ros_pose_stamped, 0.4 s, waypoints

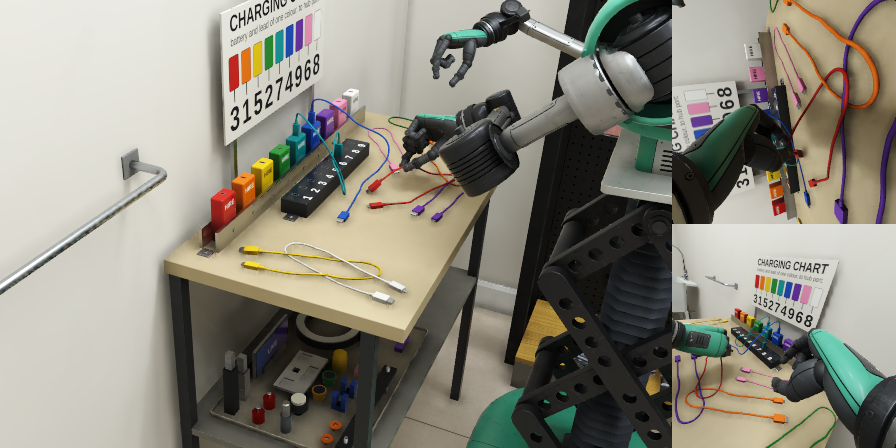R 460 -303 163, 6 62 -78, 79 45 42, 14, tips 15 27 124, 15 67 126, 6 44 74, -10 40 66, -22 39 60. L 453 -63 54, 50 58 -64, -76 65 0, 0, tips 16 -39 123, 16 -55 124, 7 -45 63, -10 -42 57, -22 -41 52. Base. Camera 1 1328 744, 34 -80 -50, -91 -42 4
right_pose: {position: {x: 0.4602, y: -0.3028, z: 0.1631}, orientation: {x: -0.422, y: -0.845, z: -0.307, w: 0.117}}
right_gripper: {position: 0.0139}
right_thumb: {thumb_x: 0.0153, thumb_y: 0.0266, thumb_z: 0.1242}
right_index: {index_x: 0.0153, index_y: 0.0673, index_z: 0.1256}
right_middle: {middle_x: 0.0061, middle_y: 0.0437, middle_z: 0.0742}
right_ring: {ring_x: -0.0098, ring_y: 0.0401, ring_z: 0.0662}
right_little: {little_x: -0.0215, little_y: 0.0387, little_z: 0.0598}
left_pose: {position: {x: 0.4527, y: -0.0630, z: 0.0538}, orientation: {x: -0.378, y: 0.824, z: 0.175, w: 0.384}}
left_gripper: {position: 0.0000}
left_thumb: {thumb_x: 0.0155, thumb_y: -0.0394, thumb_z: 0.1228}
left_index: {index_x: 0.0163, index_y: -0.0553, index_z: 0.1240}
left_middle: {middle_x: 0.0068, middle_y: -0.0449, middle_z: 0.0634}
left_ring: {ring_x: -0.0103, ring_y: -0.0424, ring_z: 0.0567}
left_little: {little_x: -0.0216, little_y: -0.0414, little_z: 0.0517}
base: {forward: 0.0000, left: 0.0000, turn_left: 0.000}

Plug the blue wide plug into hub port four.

right_pose: {position: {x: 0.4601, y: -0.3028, z: 0.1627}, orientation: {x: -0.422, y: -0.845, z: -0.307, w: 0.117}}
right_thumb: {thumb_x: 0.0155, thumb_y: 0.0265, thumb_z: 0.1241}
right_index: {index_x: 0.0150, index_y: 0.0673, index_z: 0.1248}
right_middle: {middle_x: 0.0061, middle_y: 0.0438, middle_z: 0.0747}
right_ring: {ring_x: -0.0099, ring_y: 0.0402, ring_z: 0.0656}
right_little: {little_x: -0.0213, little_y: 0.0386, little_z: 0.0598}
left_pose: {position: {x: 0.4205, y: -0.0721, z: 0.0720}, orientation: {x: -0.418, y: 0.805, z: 0.193, w: 0.375}}
left_thumb: {thumb_x: 0.0158, thumb_y: -0.0431, thumb_z: 0.1216}
left_index: {index_x: 0.0167, index_y: -0.0518, index_z: 0.1229}
left_middle: {middle_x: 0.0068, middle_y: -0.0444, middle_z: 0.0636}
left_ring: {ring_x: -0.0105, ring_y: -0.0427, ring_z: 0.0565}
left_little: {little_x: -0.0211, little_y: -0.0409, little_z: 0.0518}
